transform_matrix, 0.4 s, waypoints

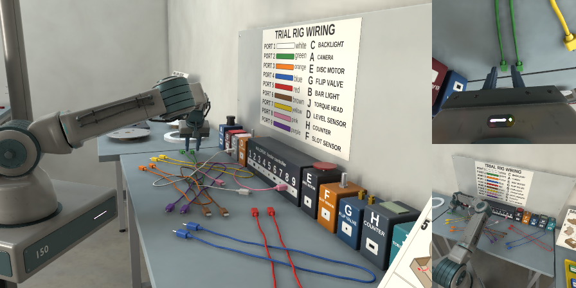R 201 673 877, -27 42 -86, -85 -53 1, 30. Base. Camera 768 -618 1237, -33 91 -24, 94 34 0
matrix: 0.451 -0.850 -0.271 0.201 -0.738 -0.526 0.423 0.673 -0.502 0.009 -0.865 0.877; gripper: 0.030
base: 0.000 0.000 0.000

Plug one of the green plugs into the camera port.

matrix: 0.451 -0.851 -0.270 0.202 -0.738 -0.525 0.424 0.672 -0.502 0.008 -0.865 0.865
base: 0.000 0.000 -0.001
